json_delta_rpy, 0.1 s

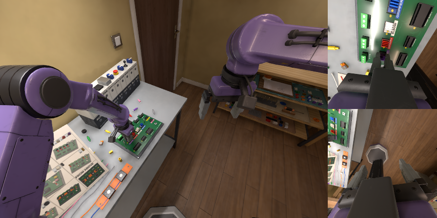R 382 -186 1241, 0 0 -100, 0 -100 0, 94. L 500 179 909, 0 0 -100, -55 -84 0, 15. Base. Camera 129 -4 1545, 68 -3 -74, -5 -100 0

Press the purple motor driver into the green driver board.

{"left": {"position": {"x": 0.1, "y": -0.1, "z": -2.1}, "grip": 0.00}}
